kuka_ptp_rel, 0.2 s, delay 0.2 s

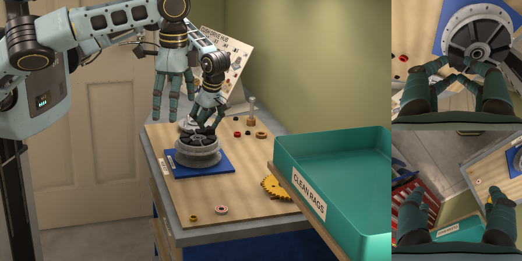R joints 132 17 -126 50 -47 102 114, 561 -192 372, 0 0 -100, 0 100 0, 112, tips 19 -66 131, 19 66 131, -19 66 131, -19 -66 131. L joints -59 147 42 84 -59 79 -92, 504 261 126, -17 12 -98, -58 -81 0, 23, tips 18 18 131, 19 -21 131, -19 -6 127, -19 7 127. Torso joints 717. Base. Camera 909 -1187 785, -26 87 -41, 96 29 0

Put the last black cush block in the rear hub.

R: PTP_REL {A1 -0.04, A2 -0.04, A3 0.00, A4 -0.12, A5 0.00, A6 0.04, A7 -0.06}
L: PTP_REL {A1 -0.27, A2 -0.08, A3 0.34, A4 -0.09, A5 -0.25, A6 0.15, A7 0.10}
L: GRIP(8.8)
